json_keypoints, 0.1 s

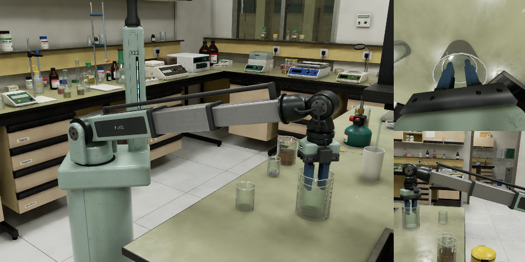R 625 661 91, 0 0 -100, 0 100 0, 28. Camera 1501 232 521, -95 12 -29, 12 99 0
{"arm": {"points": [625.1, 661.6, 210.6, 625.2, 637.6, 90.6, 625.3, 685.1, 90.5]}}

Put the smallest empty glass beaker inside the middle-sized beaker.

{"arm": {"points": [625.2, 661.3, 219.6, 625.2, 648.0, 99.6, 625.2, 674.6, 99.6]}}
